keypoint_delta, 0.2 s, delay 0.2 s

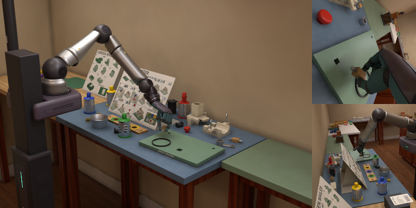R 38 811 1987, -10 92 -38, 93 -5 -37, 7, tips 15 31 124, 15 62 126, 7 44 65, -10 42 58, -22 41 52. Base. Camera 1759, 0 32 95, 100 0 0

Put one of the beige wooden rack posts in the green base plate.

R501522505502492483489492489t500506499i501493498m500500500r500500500l500500500 B500500500
